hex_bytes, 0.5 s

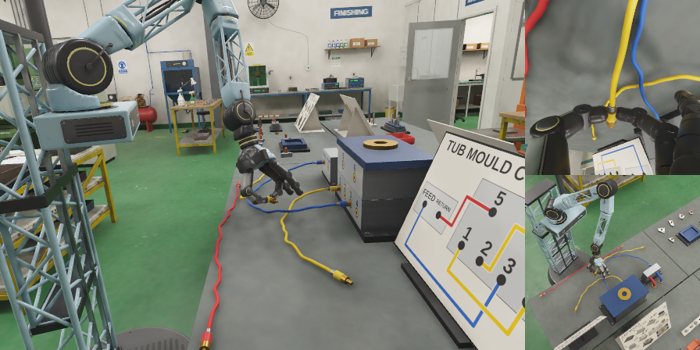R 3 378 944, 30 91 -29, 79 -6 61, 9, tips 0 -19 156, 30 108 169, 0 14 160, -30 95 176. Camera 457, -2 30 95, 100 5 0

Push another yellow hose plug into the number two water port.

7B3A747F763484B3F2FFF80080E7F180078C83E8007E87E9800800800
